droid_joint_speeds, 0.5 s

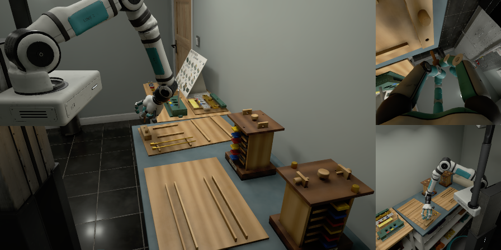R joints -47 60 100 67 50 -152, 261 475 108, -56 43 -71, -54 46 71, 38, tips 0 12 129, 13 -2 143, 20 28 146, -21 28 147, -13 -2 143. Torso joints 925. Base. Camera 520 -747 647, -3 90 -44, 100 3 -1

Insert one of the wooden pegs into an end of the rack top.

[0.08, -0.38, -0.33, -1.22, 0.51, 1.27, 0.76, 0.000, 0.000, 0.000, 0.000, 0.000, 0.000, 0.000, 0.000, 0.000, 0.000, 0.000, 0.000, 0.000, 0.000, 0.000, 0.000, 0.000, 0.000, 0.000]
